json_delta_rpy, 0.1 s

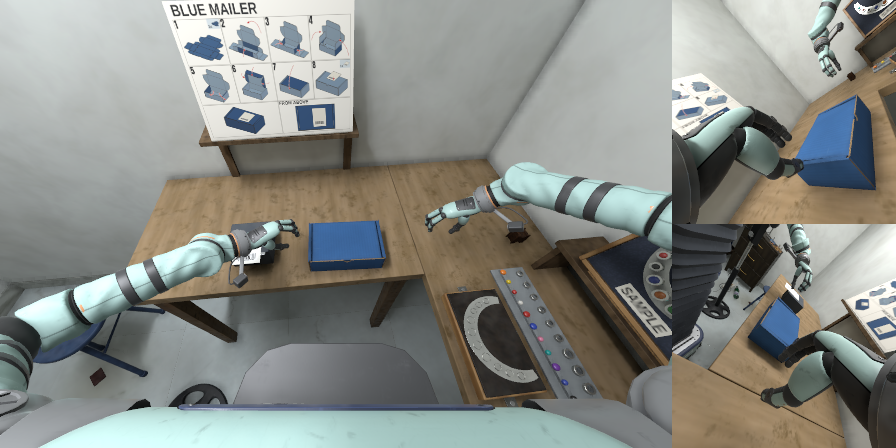R 452 -284 137, 1 9 -100, 12 99 9, 45, tips 13 11 104, 18 68 105, 3 68 106. L 421 120 134, 29 -49 -82, -56 61 -56, 28, tips 13 -19 104, 18 -59 105, 3 -60 105. Base. Head 0 52. Camera 82 0 662, 59 0 -81, 0 -100 0

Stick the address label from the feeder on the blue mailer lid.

{"left": {"position": {"x": -9.7, "y": 6.2, "z": -2.4}, "rotation": {"roll": -3.6, "pitch": -1.4, "yaw": 3.3}}}
